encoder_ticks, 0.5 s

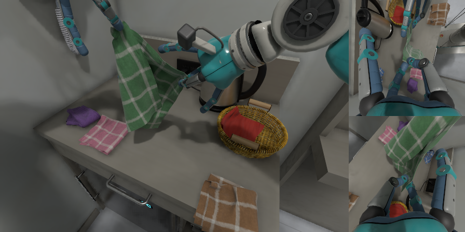R joints 37 13 -43 99 40 -62 79, 461 63 361, 34 68 -65, 92 -37 10, 0, tips 0 -4 125, 76 0 122, 0 4 127, -75 0 122. L joints 41 46 -23 115 73 -91 94, 455 190 465, 23 -44 -87, -80 -60 9, 0, tips 0 9 124, 85 0 117, 0 -4 123, -76 0 122. Torso joints 562. Base. Head 13 41. Camera 158 18 533, 73 16 -66, 22 -98 0
2464,2200,1562,3171,2508,1343,2944,0,0,-4,125,76,0,122,0,4,127,-75,0,122,2515,2575,1786,3358,2884,1010,3115,0,0,9,124,85,0,117,0,-4,123,-76,0,122,562,0,0,2048,2190,2518

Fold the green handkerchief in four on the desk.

2539,2201,1542,3213,2510,1157,3006,0,0,17,111,75,0,122,0,-30,104,-75,0,122,2487,2597,1787,3349,2926,1033,2922,0,0,-1,118,85,0,118,0,9,115,-75,0,122,562,0,0,2048,2192,2519
